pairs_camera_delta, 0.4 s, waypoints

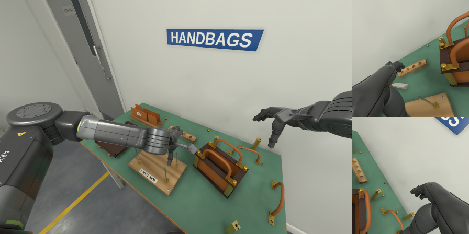R 324 50 434, 1 67 74, 4 -74 67, 96, tips 15 -12 123, 21 106 124, 4 106 125, -13 107 122, -28 104 102. L -1 144 540, 3 73 68, -30 66 -69, 96, tips 15 35 108, 21 -129 108, 4 -130 109, -12 -129 106, -30 -121 89. Base. Camera 1409, 0 -79 -61

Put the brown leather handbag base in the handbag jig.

R: position x=+0 y=+0 z=+1 rotation rx=-0.3 ry=+0.0 rz=+0.1 | L: position x=-54 y=-25 z=+7 rotation rx=+0.1 ry=-0.1 rz=-0.2 thumb thumb_x=+0 thumb_y=-9 thumb_z=+7 index index_x=+0 index_y=+7 index_z=+6 middle middle_x=+0 middle_y=+6 middle_z=+5 ring ring_x=+0 ring_y=+10 ring_z=+8 little little_x=+2 little_y=+4 little_z=+5 | base forward=+0 left=+0 turn_left=+0.0
